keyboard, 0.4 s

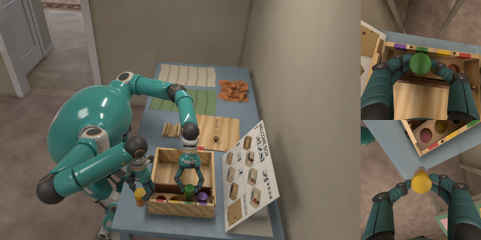R -114 891 663, 0 100 0, 88 0 -48, 33, tips 0 -26 145, 12 24 147, -12 25 147. L 72 967 742, 1 81 -58, -100 -1 -3, 35, tips 0 26 145, 12 -25 146, -12 -27 147. Base. Camera 1090, 2 63 77, 100 -4 0

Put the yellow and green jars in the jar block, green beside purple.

R> x15 L> f10 w1 x15
